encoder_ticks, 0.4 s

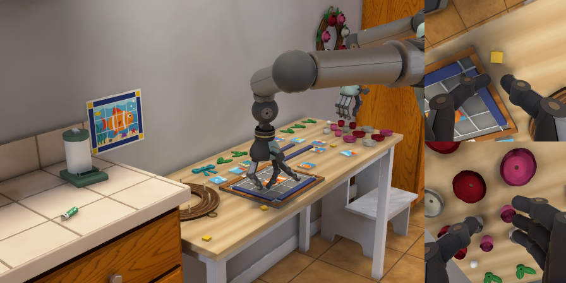R joints 100 33 -126 61 -66 22 39, 654 -360 826, 1 1 -100, 15 99 1, 39, tips 0 -29 145, 23 27 146, 0 27 146, -23 27 146. L joints 100 73 -116 112 -73 -4 18, 429 411 803, 1 -1 -100, 34 94 0, 11, tips 0 15 145, 23 -102 130, 0 -13 146, -23 -101 130. Torso joints 672. Base. Camera -526 1436 1410, 72 -62 -32, -66 -75 -3
3188,2426,617,2741,1298,2294,2488,39,0,-29,145,23,27,146,0,27,146,-23,27,146,3183,2882,732,3325,1217,2007,2250,11,0,15,145,23,-102,130,0,-13,146,-23,-101,130,672,0,0,2048

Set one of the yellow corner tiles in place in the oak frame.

3190,2426,617,2743,1296,2295,2488,39,0,-30,145,23,28,146,0,28,146,-23,28,146,3111,2862,711,3288,1298,1972,2233,11,0,15,145,23,-103,129,0,-14,147,-23,-103,129,671,0,0,2048
